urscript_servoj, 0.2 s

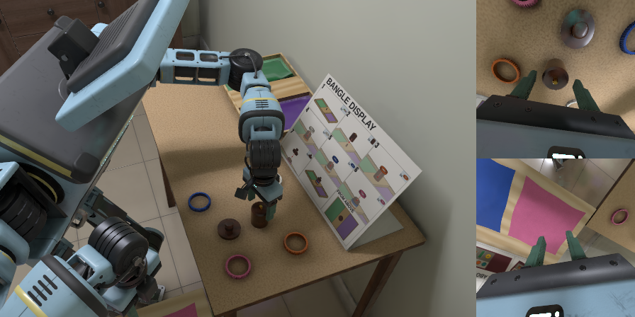R joints 140 75 -93 139 106 -96 80, 333 -303 219, 0 1 -100, 26 97 1, 40. L joints 112 27 -91 99 -97 86 -58, 495 91 70, 0 0 -100, -76 66 0, 72. Torso joints 373. Base. Camera 595 -605 1011, -16 66 -73, 97 24 1
servoj([2.4483, 1.3154, -1.6305, 2.4307, 1.8510, -1.6831, 1.3891]) # right
rq_move(162) # right
servoj([1.9503, 0.4673, -1.5938, 1.7355, -1.7008, 1.5085, -1.0119]) # left
rq_move(88) # left
set_torso([0.373])
set_base([0.000, 0.000, 0.0000])

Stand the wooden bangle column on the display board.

servoj([1.9404, 0.4659, -1.5992, 1.7316, -1.7112, 1.5002, -1.0132]) # left
set_base([0.000, 0.000, 0.0002])
